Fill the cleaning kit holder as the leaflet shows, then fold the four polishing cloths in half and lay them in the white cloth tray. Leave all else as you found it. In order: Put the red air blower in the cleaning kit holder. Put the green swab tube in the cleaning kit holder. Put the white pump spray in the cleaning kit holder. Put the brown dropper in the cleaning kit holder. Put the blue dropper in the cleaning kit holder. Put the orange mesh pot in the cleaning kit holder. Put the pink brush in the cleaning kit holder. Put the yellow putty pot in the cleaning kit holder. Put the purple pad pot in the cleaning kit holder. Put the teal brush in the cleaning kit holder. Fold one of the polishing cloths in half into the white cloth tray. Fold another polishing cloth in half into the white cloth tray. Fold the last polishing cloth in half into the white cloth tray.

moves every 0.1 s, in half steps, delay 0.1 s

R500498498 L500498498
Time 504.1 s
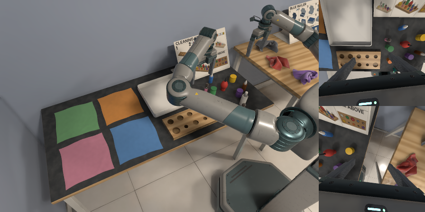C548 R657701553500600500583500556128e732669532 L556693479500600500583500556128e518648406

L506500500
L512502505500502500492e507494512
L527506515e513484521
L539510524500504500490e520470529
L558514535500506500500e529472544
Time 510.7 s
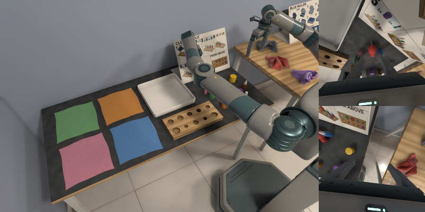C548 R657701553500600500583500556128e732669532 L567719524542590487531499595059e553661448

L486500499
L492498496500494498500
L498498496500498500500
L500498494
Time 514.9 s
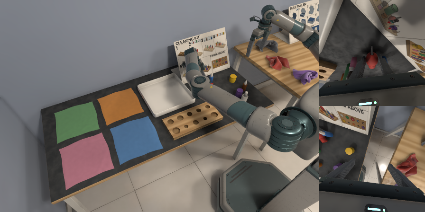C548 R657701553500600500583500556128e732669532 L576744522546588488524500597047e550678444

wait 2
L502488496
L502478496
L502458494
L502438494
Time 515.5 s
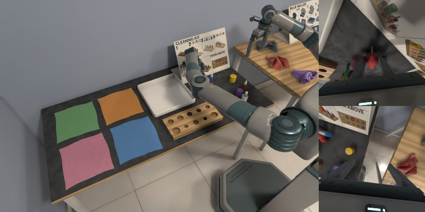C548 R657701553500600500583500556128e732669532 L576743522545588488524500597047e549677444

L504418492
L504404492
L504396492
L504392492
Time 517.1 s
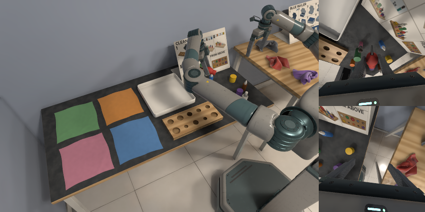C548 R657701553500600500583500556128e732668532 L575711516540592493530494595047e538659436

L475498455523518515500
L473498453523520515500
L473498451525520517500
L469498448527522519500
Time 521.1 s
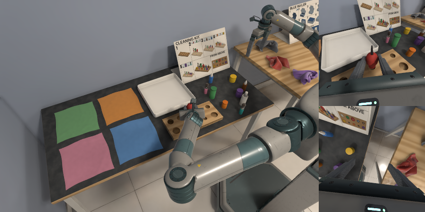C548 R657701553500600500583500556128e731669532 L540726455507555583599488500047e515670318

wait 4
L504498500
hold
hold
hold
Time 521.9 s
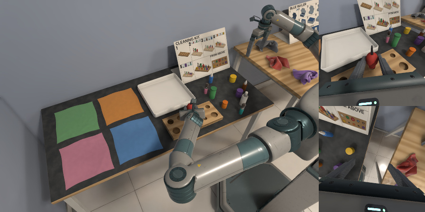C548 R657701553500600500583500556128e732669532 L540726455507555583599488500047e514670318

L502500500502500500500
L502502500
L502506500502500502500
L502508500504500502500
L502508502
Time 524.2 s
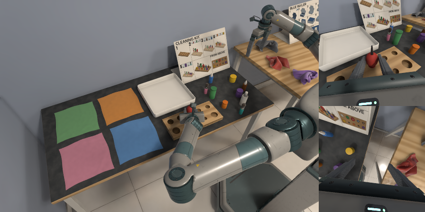C548 R657701553500600500583500556128e732669532 L540733455506553585599489500047e514674319

hold
hold
hold
L502500498502500500521
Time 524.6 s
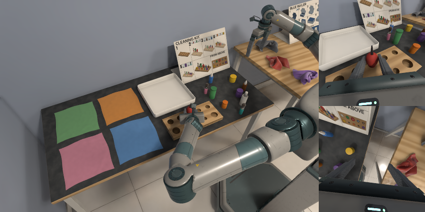C548 R657701553500600500583500556128e732669532 L540734455506553585599489500047e514674319

hold
hold
hold
hold
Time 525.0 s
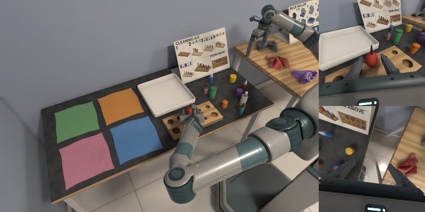C548 R657701553500600500583500556128e732669532 L540734455506552585599489500068e515674319

hold
L500490496
L500482492
L499466488
L497450482
L497434476
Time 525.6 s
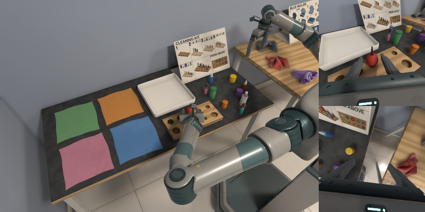C548 R657701553500600500583500556128e732669532 L540731454506552585599489500068e515673318

L492422472
L494416470
L494416470
L494422472500502500500
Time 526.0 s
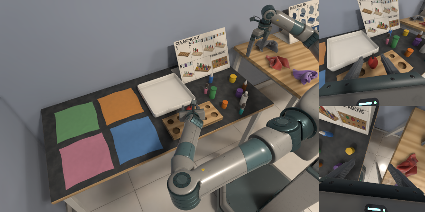C548 R657701552500600500583500556128e732669532 L538719450506552585599489500068e517667312

L497430476
L497444482498500500500
L504460492496500500500
L510478503492498498500
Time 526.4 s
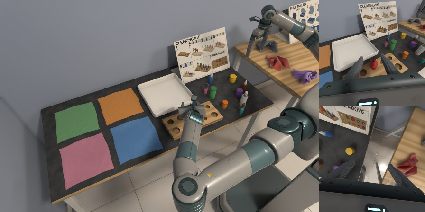C548 R657701552500600500583500556128e731669532 L537708446506553584599489500068e520662306

L519490517488496499500
L528498529484494499500
L534500536480492497500e459518590
L540502542474490497500e452514615
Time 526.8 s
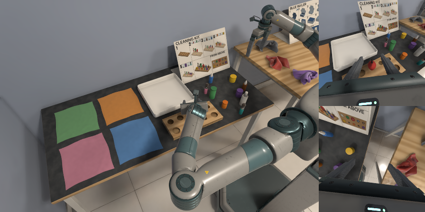C548 R657701552500600500583500556128e731669532 L540708449505558581599488503068e518663310

L545502548470490498500e450510637
L553504555466488498500e449508665
L557506559464488496500e456502683
L562504565460486496500
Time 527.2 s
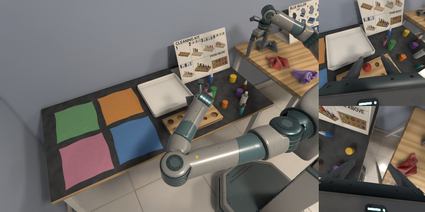C548 R657701553500600500583500556128e731669532 L547708457502571571599487510068e510665329

L564504567458486496500
L568502568456486496500
L570502568456484496497
L570502568456484494500
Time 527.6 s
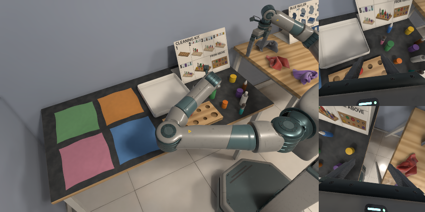C548 R657701553500600500583500556128e731669532 L558710469499587550597488522068e506663370

L570500566458484496500
L568500564458486496500
L565498560460486496500
L561498559462488496500
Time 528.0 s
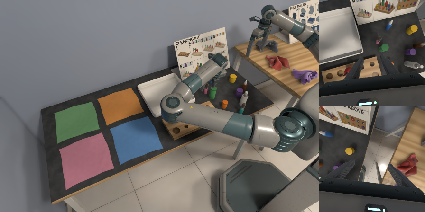C548 R657701553500600500583500556128e731669532 L568710479498595531595492531065e511659393

L557498553466488496500
L551498547470490496500
L546500541474490497500
L538502534478492497500
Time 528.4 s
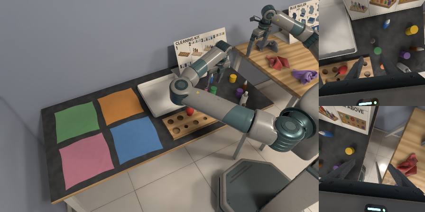C548 R657701553500600500583500556128e732669532 L577710488499600510592497539065e523655418

L532510528482494497500
L521522519486496499500e530506542
L515534513492496498500e520514527
L508546506
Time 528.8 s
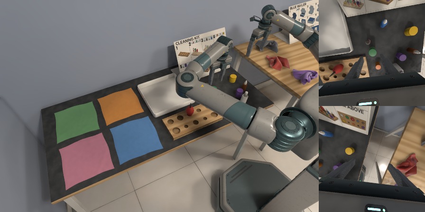C548 R657701553500600500583500556128e732669532 L581712492500600501591500542065e528655425

L504556502
L500566498500500500500
L500570498
L500570498
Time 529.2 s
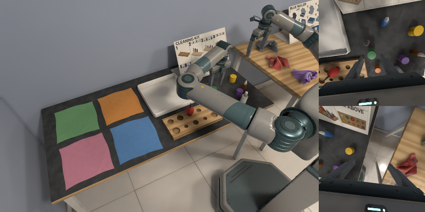C548 R657701553500600500583500556128e732669532 L582721493500600500590500543065e529659426

L500568496
L500562496
L500554496
L500540498
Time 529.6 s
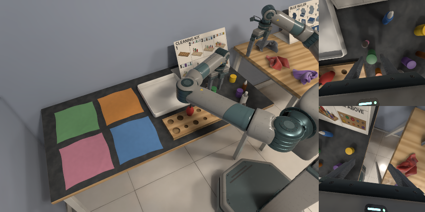C548 R657701553500600500583500556128e732669532 L582732493500600500590500543065e529665426

L500526498
L500514498
hold
hold
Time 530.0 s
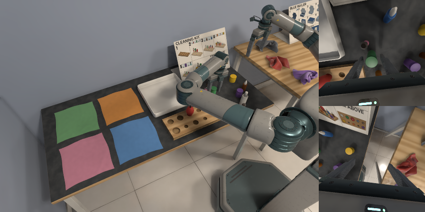C548 R657701553500600500583500556128e732669532 L582737493500600500590500543065e529668426

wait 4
L498498496
hold
hold
hold
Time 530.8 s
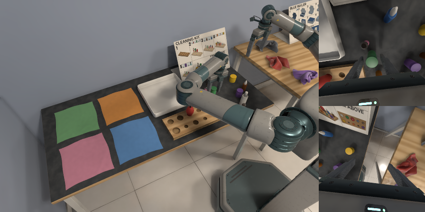C548 R657701553500600500583500556128e732669532 L582737493500600500590500543065e529669426

hold
L500498498500500500496
hold
L500498498500500500496
hold
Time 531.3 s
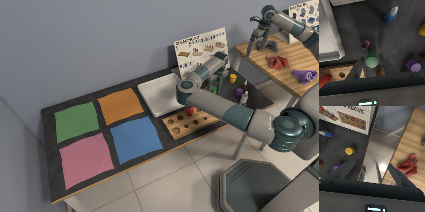C548 R657701553500600500583500556128e732669532 L582737493500600500590500543057e529669426

L500498498500500500496
hold
L500498496500500500496
hold
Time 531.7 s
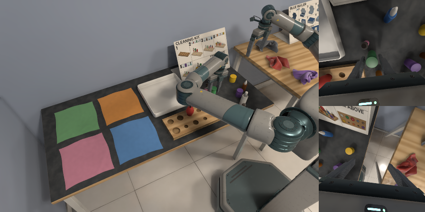C548 R657701553500600500583500556128e732669532 L582737493500600500590500543049e529669426

L500498496500500500496
hold
L500498498500500500496
hold
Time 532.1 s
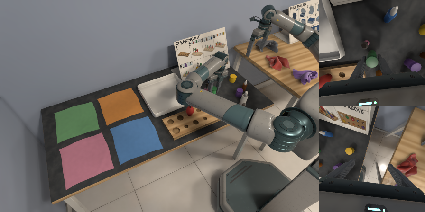C548 R657701553500600500583500556128e732669532 L582737493500600500590500543041e529669426

L500498498502500500496
hold
L500498498500500500496
L500498498500500500500
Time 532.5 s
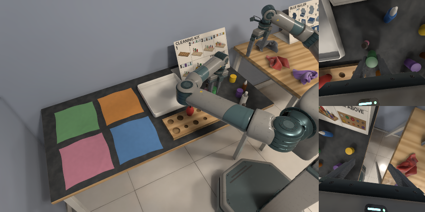C548 R657701553500600500583500556128e732669532 L582737493500600500590500543038e529669426

hold
hold
L500488496
L500476496
L500454498
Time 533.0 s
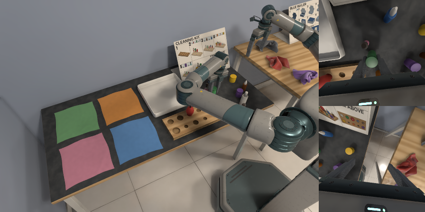C548 R657701553500600500583500556128e732669532 L582736493500600500591500543038e529668426

L500434498
L500414498
L500398496
L500388496
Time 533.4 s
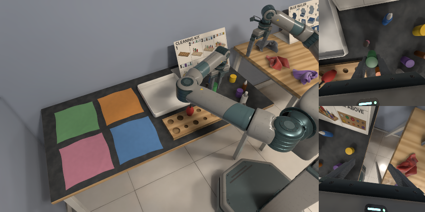C548 R657701553500600500583500556128e732669532 L582726493500600500590500543038e529664426

L500386496
L496392494
L489404489
L479424479
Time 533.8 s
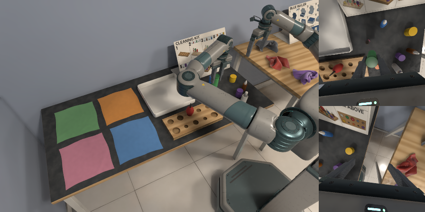C548 R657701553500600500583500556128e732669532 L581707493500600500590500543038e530652426

L466446470
L454468459
L443484449e461496444
L430494438e454500430
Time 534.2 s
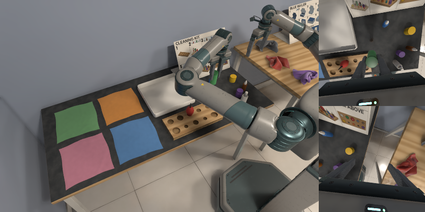C548 R657701553500600500583500556128e732669532 L576701488500600500591500543038e527649422

L422498430e449500417
L414500423e449506409
L407498419
L403498415
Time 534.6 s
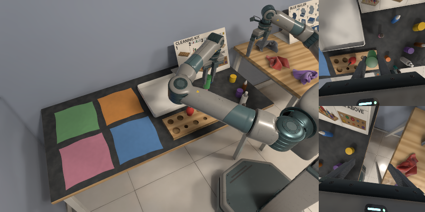C548 R657701553500600500583500556128e732669532 L564701478500600500591500543038e519648410

L401498413
L401498411
L401498413
L405498417
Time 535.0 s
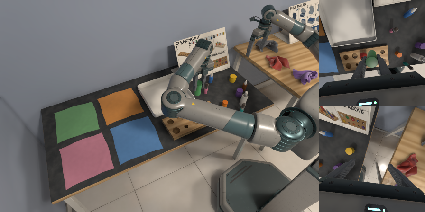C548 R657701553500600500583500556128e732669532 L548700465500600500591500542038e512650392

L412498423
L420498428e485502415
L428500436
L439506445
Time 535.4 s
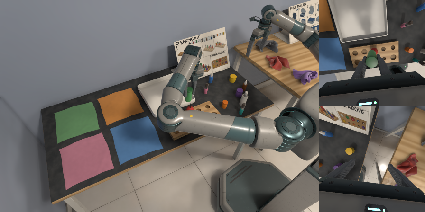C548 R657701553500600500583500556128e732669532 L534700453500600500591500543038e507652376

L449516455
L462532466
L475548475
L487566487
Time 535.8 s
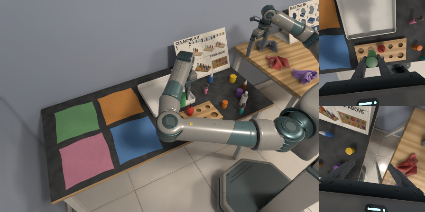C548 R657701553500600500583500556128e732669532 L526704446500600500590500543038e506654366

L496576492
L500586496
L502586498
L502582498
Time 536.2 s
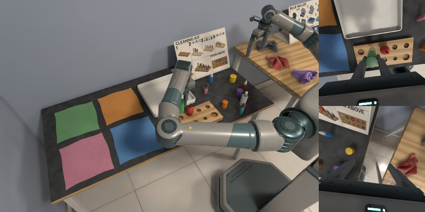C548 R657701553500600500583500556128e732669532 L525716445500600500591500543038e506659363

L502572498
L502556498
L502538498
L502522498
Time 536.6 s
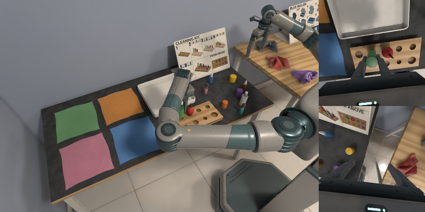C548 R657701553500600500583500556128e732669532 L525727445500600500590500543038e506664362

hold
L502502498
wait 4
L502498500
hold
hold
L502498500
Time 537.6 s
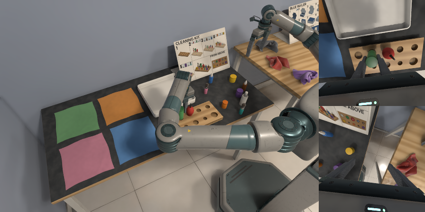C548 R657701553500600500583500556128e732669532 L525729445500600500590500543038e506666362

Le500492508
L502500502
L502502502
L502508502
L502512500
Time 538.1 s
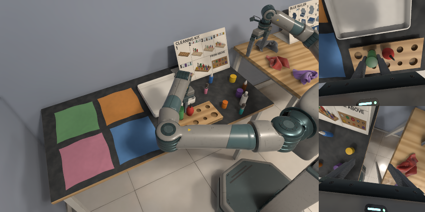C548 R657701553500600500583500556128e732669532 L525730445500600500590500543038e506665363

L502514498
L502516498
L502516498
L502514498
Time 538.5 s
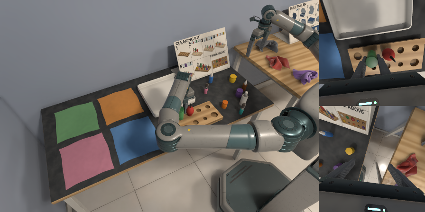C548 R657701553500600500583500556128e732669532 L525732446500600500590500543038e506666363

L500510500
L500506500
L502504500
hold
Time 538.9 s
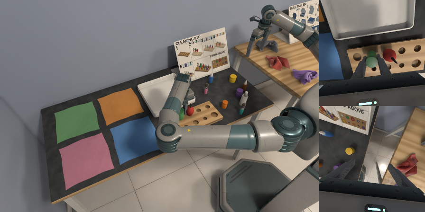C548 R657701553500600500583500556128e732669532 L525734446500600500590500543038e506667363

L502500498
hold
hold
L502500498500500500515
L502500498500500500514
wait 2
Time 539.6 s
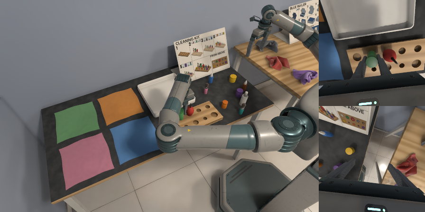C548 R657701553500600500583500556128e732669532 L525734446500600500591500543038e506667363

hold
hold
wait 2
L500484498
L500466498
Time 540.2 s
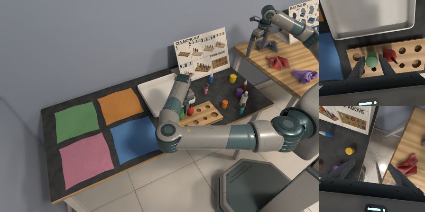C548 R657701553500600500583500556128e732669532 L525735446500600500591500543052e506667363

L500438500
L502414500
L502398500
L504394498
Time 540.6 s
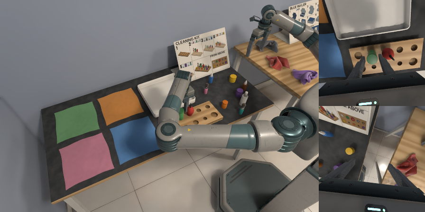C548 R657701553500600500583500556128e732669532 L525727446500600500590500543052e506664363

L506408500
L510428501
L522456505
L533478508500500500503
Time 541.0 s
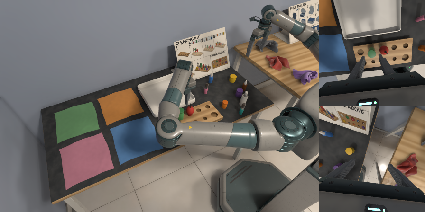C548 R657701553500600500583500556128e732669532 L526712446500600500590500543052e506658364

L547492513500500500500
L559496517e504490540
L573498520
L583498523
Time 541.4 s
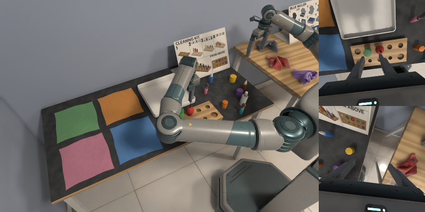C548 R657701553500600500583500556128e732669532 L532710448500600500590500543055e506657368

L596498525
L604498528
L612498532
L620498533
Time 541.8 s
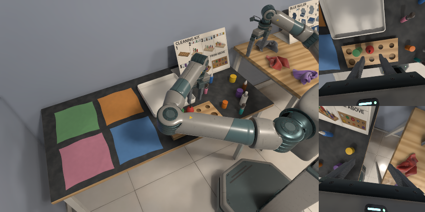C548 R657701553500600500583500556128e731669532 L548710453499600500590500543055e508656381

L626498535
L632500537500500498503
L634500539e543490618
L636500538e553486623
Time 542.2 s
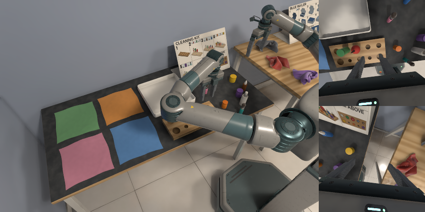C548 R657701553500600500583500556128e731669532 L565710458499600500590501543058e512655393

L636498538
L634498539
L630498537
L626498537
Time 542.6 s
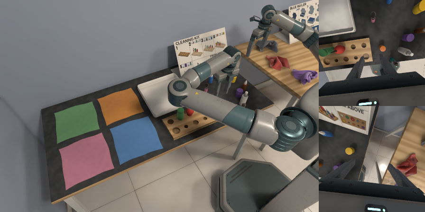C548 R657701553500600500583500556128e732669532 L586710464500600500590501543058e520652412

L622498533
L616498532
L608498528
L598498527e572490572
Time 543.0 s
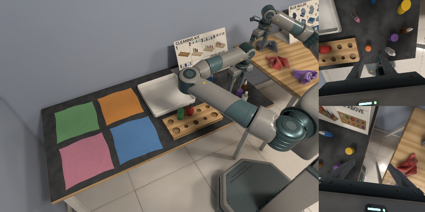C548 R657701553500600500583500556128e732669532 L608710471500600500590500543058e536651433

L587498523
L575500520
L563504517
L551512513
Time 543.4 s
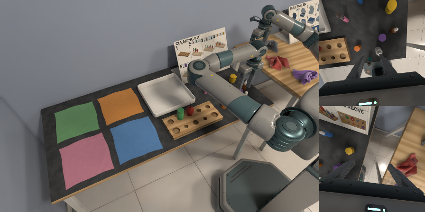C548 R657701553500600500583500556128e732669532 L621710474500600500590500543058e544650440

L537524510
L526538505
L514552501
L506564498
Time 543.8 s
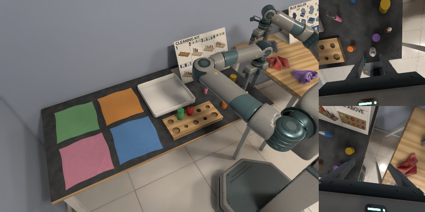C548 R657701553500600500583500556128e731669532 L628713477500600500590500543058e549652445

L502572498
L500576498
L500578496
L500574496
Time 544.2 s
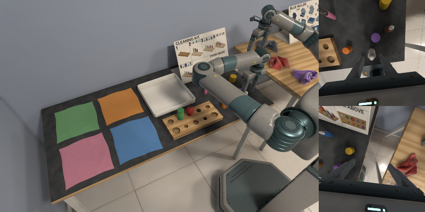C548 R657701553500600500583500556128e731669532 L628724477500600500590500543058e550659446

L500568496
L500558498
L500544498
L500530498
